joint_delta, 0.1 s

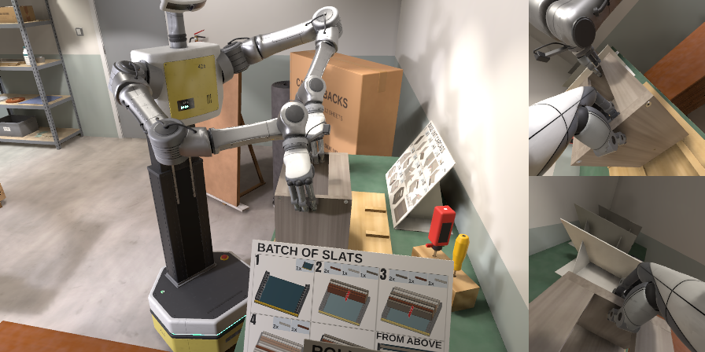R joints 70 25 -61 77 33 -98 112, 803 -90 992, 16 13 -98, 63 -77 0, 9, tips 16 36 134, 25 61 135, 5 62 135, -12 62 132. L joints 103 62 -121 122 40 -26 61, 621 129 993, 12 10 -99, -63 78 0, 9, tips 16 -37 133, 25 -62 135, 6 -62 135, -12 -63 131. Torso joints 862. Base. Camera 1364 -731 1509, -67 58 -45, 67 75 -3

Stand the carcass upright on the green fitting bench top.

R505502504506505490500491t507549471i495470484m501484492r500491496 L521499485505503505511491t506452471i495528485m500516492r500508497 B500500500
